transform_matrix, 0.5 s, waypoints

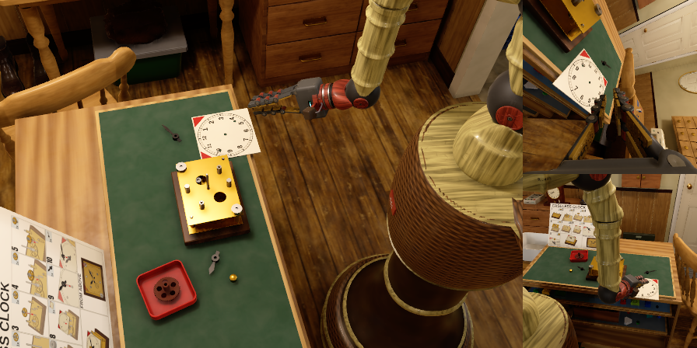R 527 -254 121, 88 -21 -43, 34 -36 87, 15. Base. Camera 556 718 1220, -3 -57 -82, -100 1 3
matrix: 0.336 0.345 0.876 0.527 0.909 -0.361 -0.207 -0.254 0.245 0.867 -0.435 0.121; gripper: 0.015
base: 0.000 0.000 0.000

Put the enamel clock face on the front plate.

matrix: -0.161 0.070 0.984 0.501 0.986 -0.038 0.164 -0.280 0.049 0.997 -0.063 0.034
